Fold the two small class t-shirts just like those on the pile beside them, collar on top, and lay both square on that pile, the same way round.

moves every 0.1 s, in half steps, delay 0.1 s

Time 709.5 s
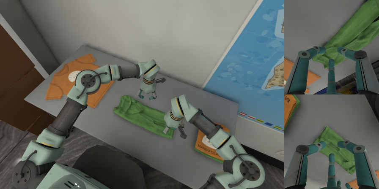C558 R543687317500600501402500518037t500474646i524513647m477514646e584627260 L514687366499600500576500435037t500527647i523486647m477486647e449621337

hold
hold
L496496497
R498498500
R499498504 L496496501
hold
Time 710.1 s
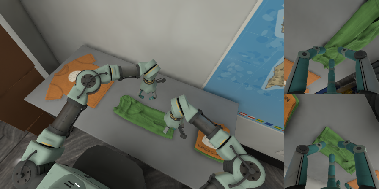C558 R543687317499600500402499518037t500474646i524513647m477514646e584628260 L514687366499600500576500435037t500527647i523486647m477486647e449621337

R499498504
hold
hold
L498496498
B500499500
B500491500
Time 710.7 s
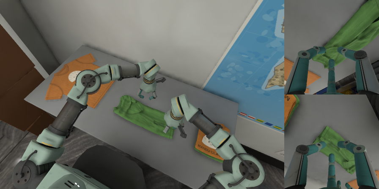C558 R544687318499600500402499518037t500474646i524513647m477514646e584628260 L514687366499600500576500435037t500527647i523486647m477486647e449621337

B501477500
B502461500
B502449500
B502445500
B502448500
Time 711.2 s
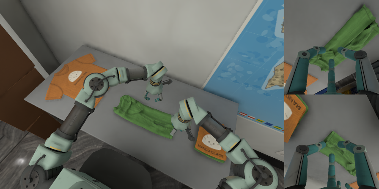C558 R555687313500600500402500517037t500474646i524513647m477514646e596628255 L525687361500600500576500435037t500527647i523486647m477486647e462621332

B502459500
R487494502498500498500 B501475500
R487494504
L487498502
hold
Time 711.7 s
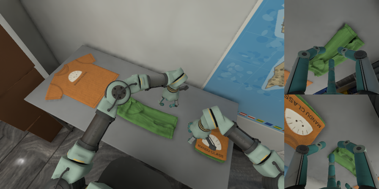C558 R572687306499600500402499518037t500474646i524513647m477514646e612627249 L543687354499600500576501435037t500527647i523486647m477486647e477621326

hold
hold
hold
hold
hold
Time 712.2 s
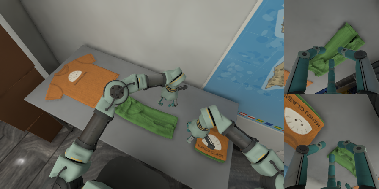C558 R572687306500600500402500518037t500474646i524513647m477514646e612627249 L542687354499600500576500435037t500527647i523486647m477486647e477621325

hold
R474514505502498500500 L518514489
R455530511 L541530480500498502500
R436544516504496501500 L559544471
R431546519 L560548473499496504500
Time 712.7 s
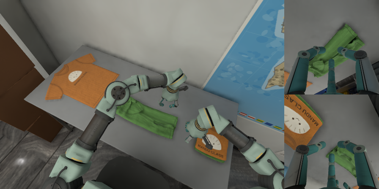C558 R568689307500600500401499517037t500474646i524513647m477514646e611629251 L544689353499600500576500435037t500527647i523486647m477486647e480623325

R429546518504496501500 L560546473500496502500
R431546517504498501500 L557548473500496502500
R444548515504498501500 L546548475
R457552512 L535552478
R465556509 L526556481
